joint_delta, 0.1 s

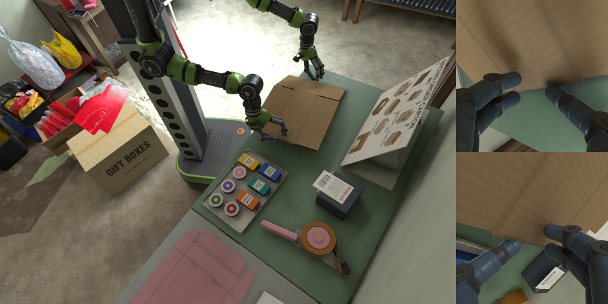R joints 7 -13 95 -19 -77 -25, 461 -297 105, 64 -3 -77, 68 48 55, 22, tips 0 -19 145, 12 20 147, -12 20 147. L joints -5 21 42 6 -65 -45, 586 101 30, 41 -53 -74, -55 50 -66, 24, tips 0 22 146, 12 -19 147, -12 -19 147. Torso joints 790. Base. Camera 545 -924 1007, -25 49 -84, 96 21 -16

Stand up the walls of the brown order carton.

R491491573507436487495t500506498i500500500m500500500 L473504491483519424499t500499500i500500500m500500500 B500500500
